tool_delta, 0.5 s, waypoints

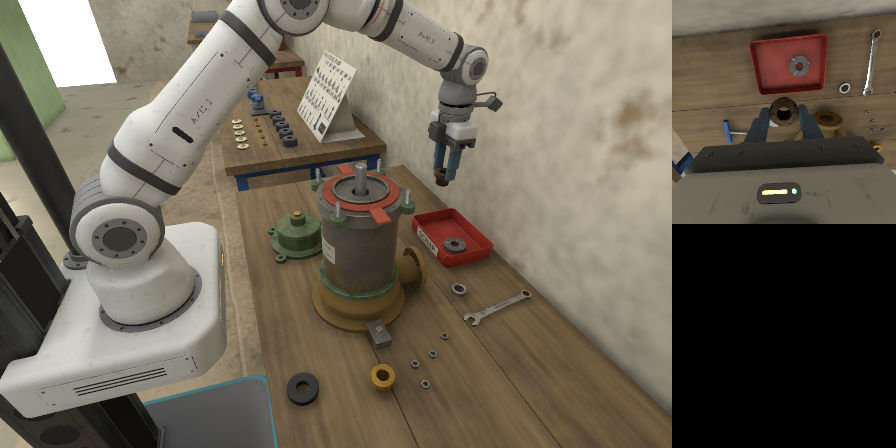R 240 377 740, -1 100 0, 30 0 -95, 41. Base. Camera 582, -1 58 82, 100 2 0

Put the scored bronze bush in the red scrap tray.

R539480586500501500490
